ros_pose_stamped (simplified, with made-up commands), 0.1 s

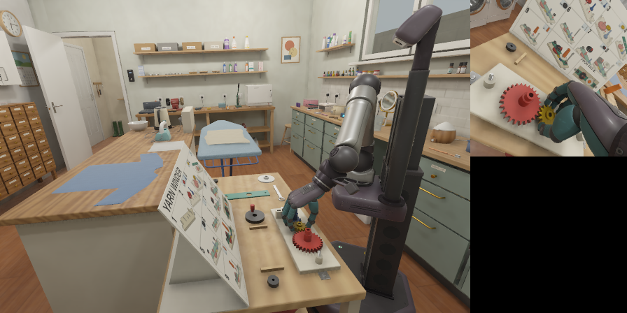R 223 510 34, 3 1 -100, 86 51 3, 35, tips 15 22 124, 21 72 125, 4 72 125, -13 66 122, -28 68 109. Base. Camera 132 1104 469, 43 -84 -33, -90 -44 -4
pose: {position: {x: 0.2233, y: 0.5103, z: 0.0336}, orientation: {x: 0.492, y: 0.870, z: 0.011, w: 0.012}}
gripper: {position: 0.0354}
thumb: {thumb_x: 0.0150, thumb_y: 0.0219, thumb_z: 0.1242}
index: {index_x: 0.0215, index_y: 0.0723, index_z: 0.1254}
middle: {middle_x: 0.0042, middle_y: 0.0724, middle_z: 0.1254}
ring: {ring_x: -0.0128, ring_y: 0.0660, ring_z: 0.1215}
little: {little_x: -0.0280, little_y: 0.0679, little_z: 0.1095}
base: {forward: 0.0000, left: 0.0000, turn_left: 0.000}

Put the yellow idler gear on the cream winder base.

pose: {position: {x: 0.2234, y: 0.5102, z: 0.0259}, orientation: {x: 0.493, y: 0.870, z: 0.011, w: 0.012}}
gripper: {position: 0.0208}
thumb: {thumb_x: 0.0155, thumb_y: 0.0421, thumb_z: 0.1192}
index: {index_x: 0.0206, index_y: 0.0595, index_z: 0.1225}
middle: {middle_x: 0.0041, middle_y: 0.0646, middle_z: 0.1227}
ring: {ring_x: -0.0126, ring_y: 0.0640, ring_z: 0.1210}
little: {little_x: -0.0279, little_y: 0.0678, little_z: 0.1094}
